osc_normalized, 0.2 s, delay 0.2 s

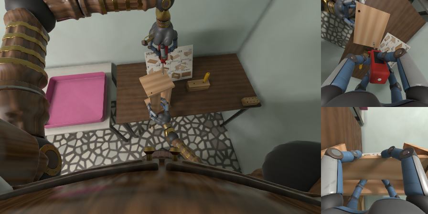R 547 48 168, 90 44 0, 32 -64 70, 100, tips 0 -62 177, 51 -13 176, -9 57 177, -58 10 177. L 683 0 526, 9 -1 -100, 5 100 0, 31, tips 0 25 176, 14 -12 172, -22 -25 176, -34 13 179. Base. Camera 99 1 1077, 42 1 -91, 2 -100 0

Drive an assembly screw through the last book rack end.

[0.000, 0.000, 0.000, 0.000, 0.000, 0.000, 0.13, 0.000, 0.000, 0.000, 0.000, 0.000, 0.000, 0.000, 0.000, 0.000, 0.000, 0.000, 0.000, 0.000, 0.000, 0.000, 0.000, 0.000, 0.000, 0.84, 0.000, 0.000, 0.000, 0.000, 0.000, 0.000, 0.000, 0.000, 0.000, 0.000, 0.000, 0.000, 0.000, 0.000, 0.000]
